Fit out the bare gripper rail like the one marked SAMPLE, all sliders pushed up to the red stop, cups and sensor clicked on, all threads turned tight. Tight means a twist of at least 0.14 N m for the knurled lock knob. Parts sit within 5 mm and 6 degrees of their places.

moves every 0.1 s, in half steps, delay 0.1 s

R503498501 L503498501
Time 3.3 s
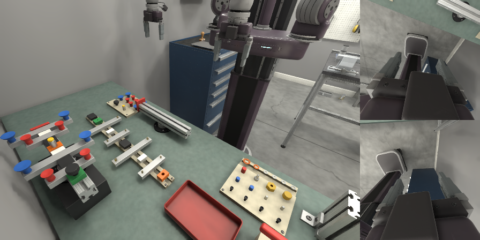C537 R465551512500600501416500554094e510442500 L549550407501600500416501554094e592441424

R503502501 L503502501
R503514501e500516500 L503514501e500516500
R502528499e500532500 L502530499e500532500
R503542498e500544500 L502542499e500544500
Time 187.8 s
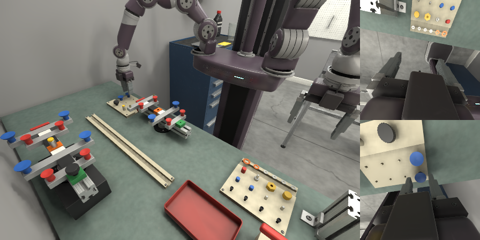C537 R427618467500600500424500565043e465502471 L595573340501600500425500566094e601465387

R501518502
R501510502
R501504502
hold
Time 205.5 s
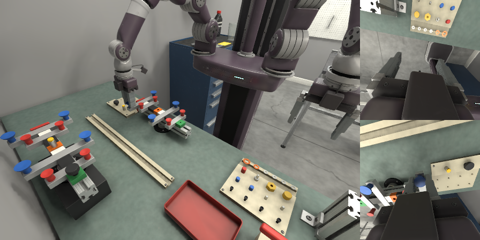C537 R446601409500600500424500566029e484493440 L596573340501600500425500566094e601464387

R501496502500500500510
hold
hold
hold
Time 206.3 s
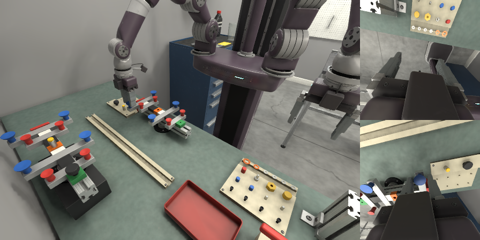C537 R445597410500600500424499566039e484491441 L596573340501600500425500566094e601464387

R464480549500500500487
R449506567
R445532572
R455550562
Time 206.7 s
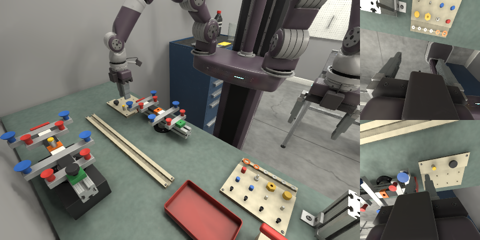C537 R436598423500600500424500566026e478492447 L596573340501600500425500566094e601464387

R468556545
R481546527
R492530514
R499514505
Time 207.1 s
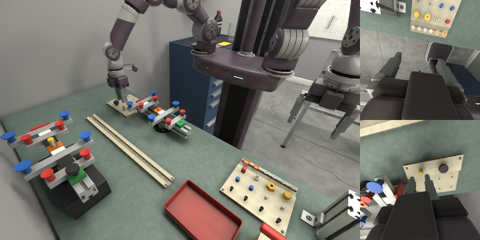C537 R431608429500600500424500565026e473499450 L596573340501600500425500566094e601464387

hold
hold
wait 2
R500512500
R502526499
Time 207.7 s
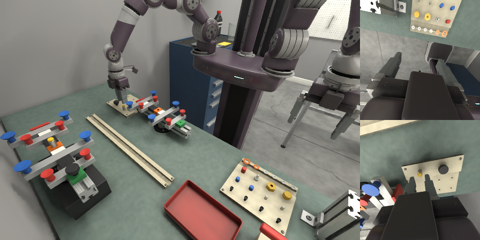C537 R431609429500600500424500565026e473499450 L596573340501600500425500566094e601464387

R503532501500498500500
R501530502
R501526502
R501518502
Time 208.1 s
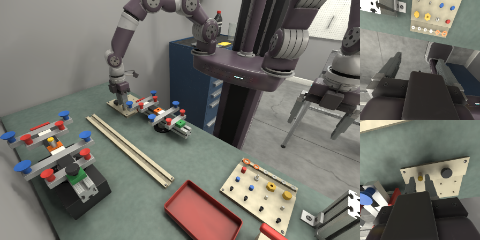C537 R431616429500600501424500565026e471505448 L596573340501600500425500566094e601464387

R501512502
hold
R503500501
R503500501500500500474
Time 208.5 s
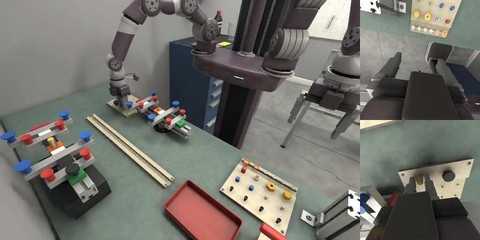C537 R431618429500600500424500565026e470506448 L596573340501600500425500566094e601464387

hold
R501498502
hold
hold
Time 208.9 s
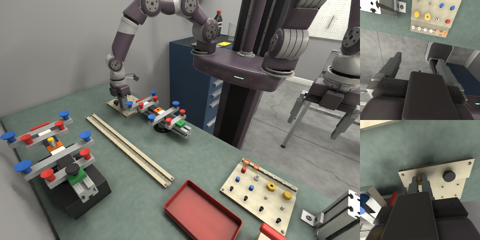C537 R431618429500600501424500565013e470506448 L596573340501600500425500566094e601464387

hold
R501482502
R503464501
R511442496
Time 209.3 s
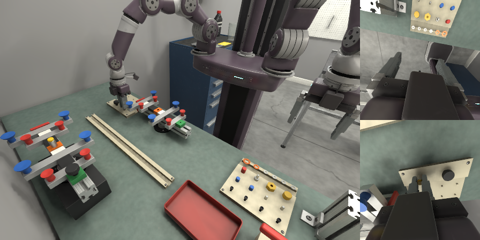C537 R431615429500600500424500565013e471504449 L595573340501600500425500566094e601464387

R526428489
R544420481
R561422473
R575430465
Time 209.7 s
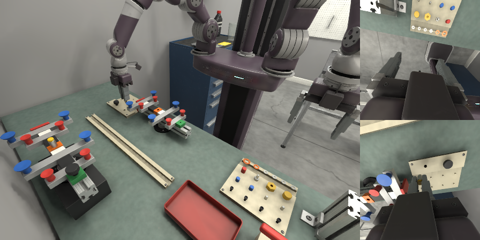C537 R439599425499600500424499565013e480490448 L596573340501600500425500566094e601464387

R584440461
R589456458
R593470456
R596486454
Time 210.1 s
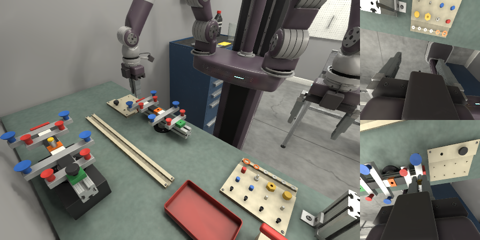C537 R457589415499600501424499565013e493480445 L596573340501600500425500566094e601464387

R594500455
R584514461
R568522469
R549522480
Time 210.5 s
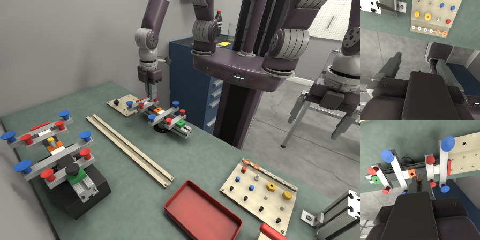C537 R475592407499600501424499565013e502479440 L596573340501600500425500566094e601464387

R527516491
R512508497
hold
R501500502
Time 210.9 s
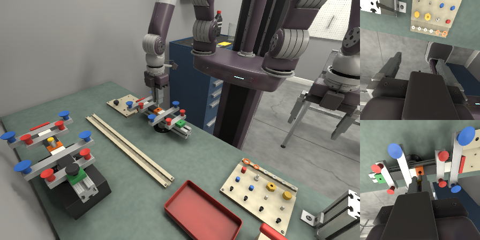C537 R478594405500600500424500565013e503480438 L596573340501600500425500566094e601464387

hold
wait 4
R498506501
R498514501
R499518503500502500500
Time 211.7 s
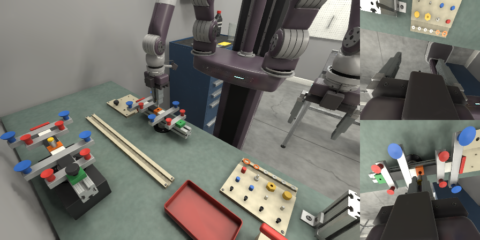C537 R478595405500600500424500565013e502481437 L596573340501600500425500566094e601464387

R502516503
R501514502
R501512502
hold
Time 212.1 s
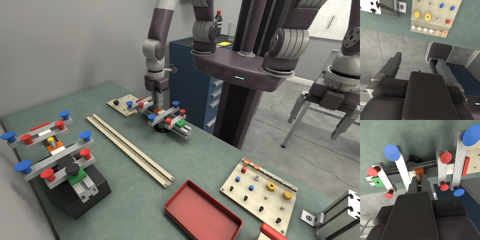C537 R478599405500600501424500565013e501484436 L596573340501600500425500566094e601464387

hold
hold
R499504503
R499510503
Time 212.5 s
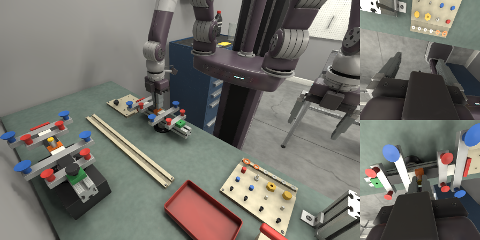C537 R478600405500600500424500565013e501484436 L596573340501600500425500566094e601464387

R501512502
R501512502
R501516502
R501518502
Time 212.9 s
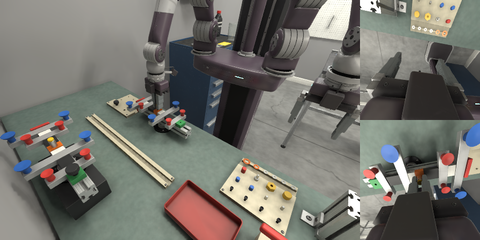C537 R478601405499600500424499565013e500485435 L596573340501600500425500566094e601464387

R501518502
hold
R501510502
R501502502
R501498502
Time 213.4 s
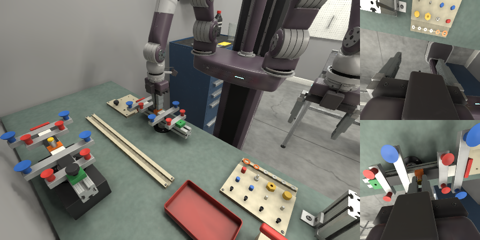C537 R478601405500600500424500565013e500485435 L596573340501600500425500566094e601465387

R501494502
hold
hold
R501494502500500500510
R501494502500500500509
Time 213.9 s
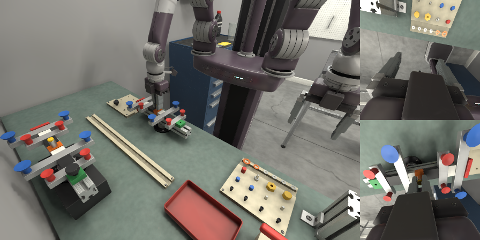C537 R478601405500600500424500565013e501484435 L596573340501600500425500566094e601464387

hold
hold
R499498503
R499484503
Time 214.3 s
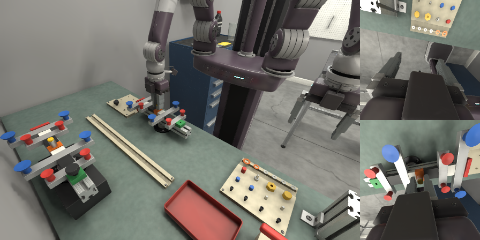C537 R478600405500600501424499565022e501484436 L596573340501600500425500566094e601464387

R498470504500498500500
R484462512500492500500
R463464524500484500517
R439478539500478500500
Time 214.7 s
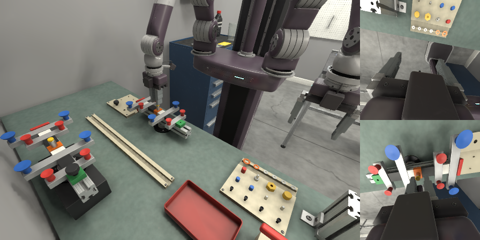C537 R474593407500600500420500561034e501480440 L596573340501600500425500566094e601464387

R419494548500474500500
R411510553500472500500
R409520554500470500500
R409526554501470502500
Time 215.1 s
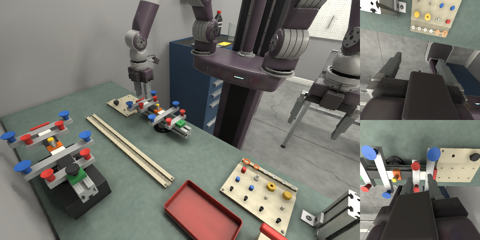C537 R456594418501600500410501543039e490483445 L596573340501600500425500566094e601465387

R409528554501470502500
R411530553501472502500
R412532552501472502500
R412534552499470503500
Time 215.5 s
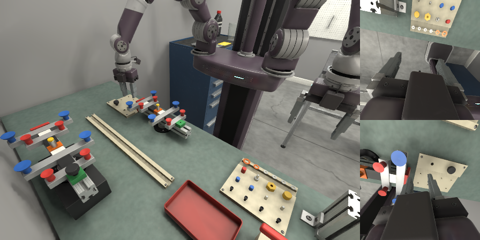C537 R437601429501600501403501523039e478491450 L596573340501600500425500566094e601464387

R414534551499470503500
R424530545499470503500
R437526540501472502500
R456518528502476503500
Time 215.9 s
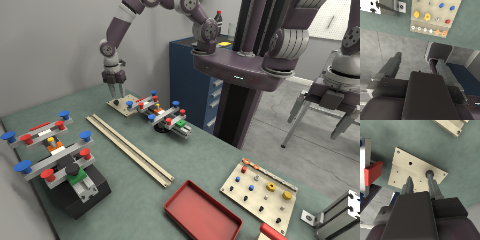C537 R421607439501600500400501502039e468502456 L596573340501600500425500566094e601464387

R474510515500480504500
R490504506499488503500
hold
hold
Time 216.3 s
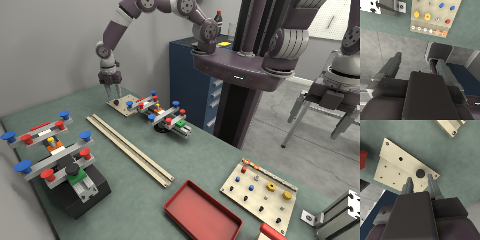C537 R418609441500600501400500492039e466504457 L596573340501600500425500566094e601464387

hold
hold
hold
R502498499
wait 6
R499510503
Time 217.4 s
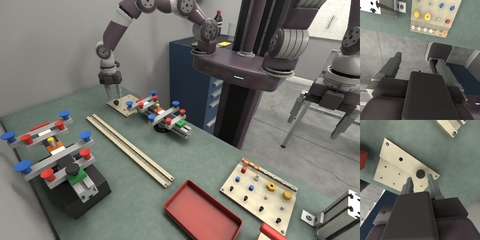C537 R418609441500600501400500492039e466504457 L596573340501600500425500566094e601464387

R499524503
R499530503
R498530501
R501526502
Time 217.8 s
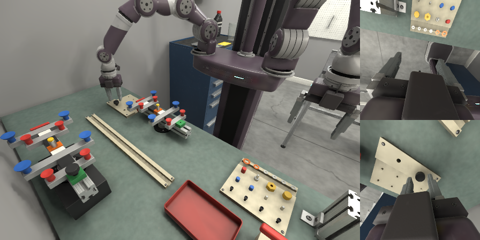C537 R417615441500600501400500492039e465509456 L596573340501600500425500566094e601464387

R503520501
R501510502
R501504502
hold
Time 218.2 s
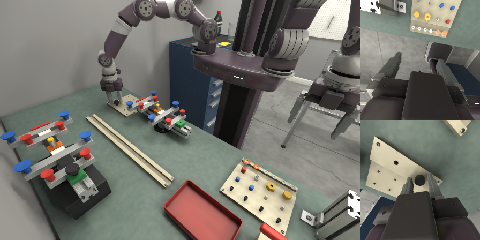C537 R417618441500600501400500492039e464511456 L596573340501600500425500566094e601464387

hold
R502498499500500500461
hold
hold
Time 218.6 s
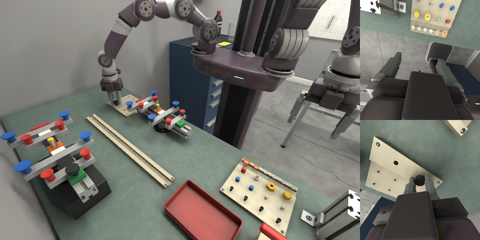C537 R417618441500600501400500492026e464511456 L596573340501600500425500566094e601464387

R501498502
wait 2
R503482501
R504464500
R511450496500492500500
R524444486500486500500
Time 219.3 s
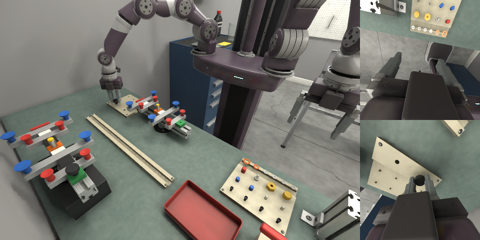C537 R418614441500600501400500492026e466506456 L595573340501600500425500566094e601464387

R545440471500480500500
R566438458502474499500
R578440451501472497500
R583446448501472497500
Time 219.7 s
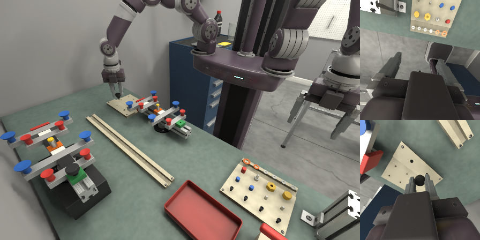C537 R428601434499600501403499476026e475493452 L596573340501600500425500566094e601464387

R588454445499472498500
R592460443499472498500
R592468443501472497500
R591472441501472497500
